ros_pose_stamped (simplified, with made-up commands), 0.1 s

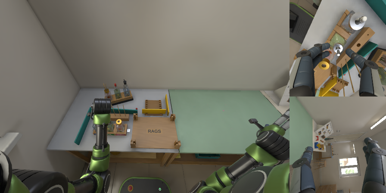R 392 -624 344, 61 -79 4, -2 3 100, 126, tips 0 -75 146, 12 74 147, -12 74 147. L 473 264 162, -3 8 -100, 86 51 1, 40, tips 0 29 145, 12 -27 146, -12 -28 146. Base. Camera 111 2 805, 66 2 -75, 3 -100 0
right_pose: {position: {x: 0.3922, y: -0.6243, z: 0.3441}, orientation: {x: 0.656, y: 0.225, z: 0.235, w: 0.681}}
right_gripper: {position: 0.1261}
right_thumb: {thumb_x: 0.0000, thumb_y: -0.0749, thumb_z: 0.1456}
right_index: {index_x: 0.0115, index_y: 0.0737, index_z: 0.1467}
right_middle: {middle_x: -0.0115, middle_y: 0.0737, middle_z: 0.1467}
left_pose: {position: {x: 0.4730, y: 0.2641, z: 0.1617}, orientation: {x: -0.494, y: -0.869, z: -0.027, w: 0.032}}
left_gripper: {position: 0.0399}
left_thumb: {thumb_x: 0.0000, thumb_y: 0.0291, thumb_z: 0.1455}
left_index: {index_x: 0.0115, index_y: -0.0274, index_z: 0.1464}
left_middle: {middle_x: -0.0115, middle_y: -0.0284, middle_z: 0.1463}
base: {forward: 0.0000, left: 0.0000, turn_left: 0.000}

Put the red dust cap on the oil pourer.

right_pose: {position: {x: 0.3923, y: -0.6244, z: 0.3439}, orientation: {x: 0.656, y: 0.225, z: 0.234, w: 0.681}}
right_index: {index_x: 0.0115, index_y: 0.0736, index_z: 0.1468}
right_middle: {middle_x: -0.0115, middle_y: 0.0736, middle_z: 0.1468}
left_pose: {position: {x: 0.4760, y: 0.2617, z: 0.2062}, orientation: {x: -0.486, y: -0.873, z: -0.026, w: 0.033}}
left_gripper: {position: 0.0400}
left_thumb: {thumb_x: 0.0000, thumb_y: 0.0290, thumb_z: 0.1455}
left_index: {index_x: 0.0115, index_y: -0.0278, index_z: 0.1464}
left_middle: {middle_x: -0.0115, middle_y: -0.0282, middle_z: 0.1463}
base: {forward: 0.0000, left: 0.0001, turn_left: 0.000}
